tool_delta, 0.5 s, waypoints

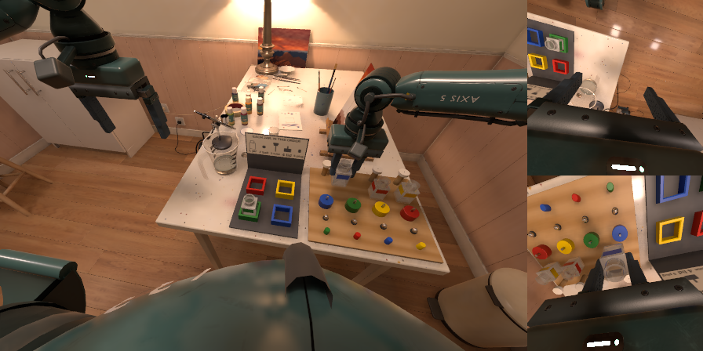R 202 362 344, 0 100 0, -98 0 18, 37. L -252 222 327, 0 100 0, -99 0 16, 110. Base. Camera 492, 0 74 67, 100 0 0

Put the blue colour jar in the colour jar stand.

R568604511500500499496 L500500500 B500500500
